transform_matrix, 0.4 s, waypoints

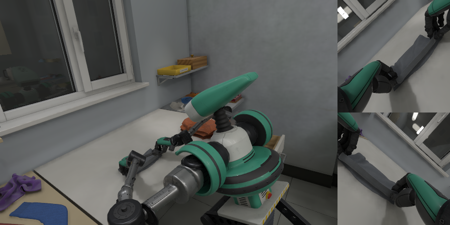R 527 60 809, 41 11 -91, 87 24 42, 0, tips 15 47 122, 19 56 126, 4 51 124, -12 48 122, -28 50 109. L 504 264 807, 24 -4 -97, -95 19 -25, 0, tips 15 -52 121, 24 -56 125, 4 -48 123, -13 -48 122, -28 -50 110. Base. Camera -306 691 1442, 70 -62 -35, -69 -72 -9
right matrix: -0.263 0.875 0.407 0.527 0.965 0.239 0.109 0.060 -0.002 0.422 -0.907 0.809; gripper: 0.000; thumb: 0.015 0.047 0.122; index: 0.019 0.056 0.126; middle: 0.004 0.051 0.124; ring: -0.012 0.048 0.122; little: -0.028 0.050 0.109
left matrix: -0.192 -0.951 0.243 0.504 -0.981 0.188 -0.039 0.264 -0.009 -0.246 -0.969 0.807; gripper: 0.000; thumb: 0.015 -0.052 0.121; index: 0.024 -0.056 0.125; middle: 0.004 -0.048 0.123; ring: -0.013 -0.048 0.122; little: -0.028 -0.050 0.110
base: 0.000 0.000 0.000

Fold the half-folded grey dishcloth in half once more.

right matrix: -0.263 0.874 0.408 0.527 0.965 0.239 0.109 0.060 -0.002 0.423 -0.906 0.811; thumb: 0.016 0.051 0.119; index: 0.020 0.050 0.122; middle: 0.004 0.054 0.124; ring: -0.013 0.055 0.122; little: -0.028 0.057 0.109
left matrix: -0.197 -0.949 0.245 0.503 -0.980 0.193 -0.039 0.265 -0.010 -0.248 -0.969 0.809; thumb: 0.017 -0.052 0.119; index: 0.021 -0.050 0.123; middle: 0.004 -0.053 0.124; ring: -0.013 -0.053 0.121; little: -0.028 -0.057 0.110
